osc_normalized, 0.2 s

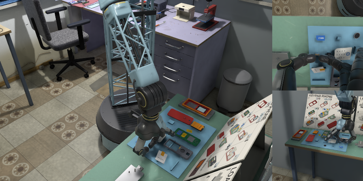R 826 -146 20, -1 0 -100, -54 84 1, 7, tips 0 -17 158, 30 123 159, 0 13 160, -30 121 160. Camera 1421 -356 798, -77 20 -61, 26 97 0

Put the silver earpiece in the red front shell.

[-0.015, 0.040, 0.128, 0.000, 0.001, -0.091, 0.94, 0.000, 0.000, 0.000, 0.000, 0.000, 0.000, 0.000, 0.000, 0.000, 0.000, 0.000, 0.000]
